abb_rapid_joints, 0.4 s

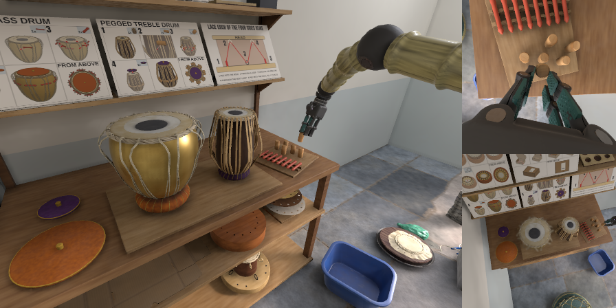R joints 103 13 -48 56 -112 70 54, 878 -651 135, 17 25 -96, 90 -43 5, 25. Torso joints 674. Base. Camera 347 424 581, 63 -62 -46, -70 -72 1
MoveAbsJ [103.0,13.0,-48.3,56.3,-112.0,70.4,53.8], vmax, fine, tool0;
g_MoveTo 25.1;
Set_torso [673.6];
Set_base [0.0,0.0,0.0];

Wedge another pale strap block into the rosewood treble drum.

MoveAbsJ [110.7,17.6,-36.3,69.1,-100.2,68.6,26.9], vmax, fine, tool0;
g_MoveTo 13.6;
